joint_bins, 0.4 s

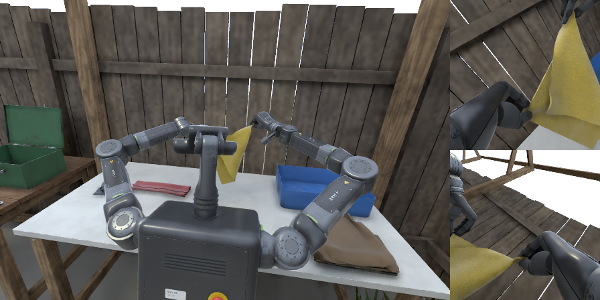R joints 142 46 -111 92 21 -2 78, 667 -116 401, 78 43 -46, 23 48 85, 0, tips 16 44 124, 23 54 127, 2 49 125, -13 47 122, -27 49 109. L joints 130 40 -94 89 76 -45 40, 677 113 288, 43 -25 -87, -81 31 -49, 0, tips 17 -39 124, 24 -51 126, 2 -47 126, -13 -47 121, -28 -49 109. Torso joints 144. Base. Camera -367 -99 641, 93 11 -35, 13 -99 4

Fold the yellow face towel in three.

149 108 90 120 145 113 133 0 128 128 128 128 128 128 128 128 128 128 128 128 128 128 128 128 122 126 116 116 134 112 0 128 128 128 128 128 128 128 128 128 128 128 128 128 128 128 128 128 128 128
